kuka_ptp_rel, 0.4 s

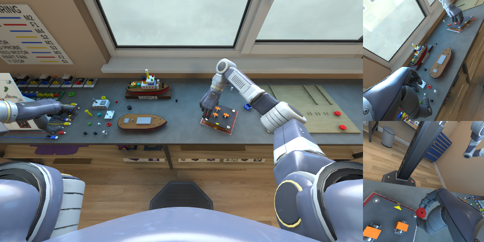R joints 22 68 -71 48 93 -108 -118, 498 -145 79, 0 0 -100, -82 57 0, 23, tips 16 27 124, 23 65 125, 6 64 126, -10 43 56, -22 42 51. L joints 102 64 -59 106 92 -94 -31, 344 421 232, 0 -1 -100, -88 48 0, 21, tips 17 -22 107, 17 -72 108, 6 -43 74, -10 -40 66, -21 -39 60. Torso joints 565. Base. Head 0 57. Camera 103 1 632, 54 0 -84, 0 -100 0

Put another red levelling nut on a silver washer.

R: PTP_REL {A1 -0.55, A2 -0.52, A3 -0.15, A4 -1.18, A5 -0.52, A6 0.66, A7 -0.94}
R: GRIP(7.5)
L: GRIP(20.6)
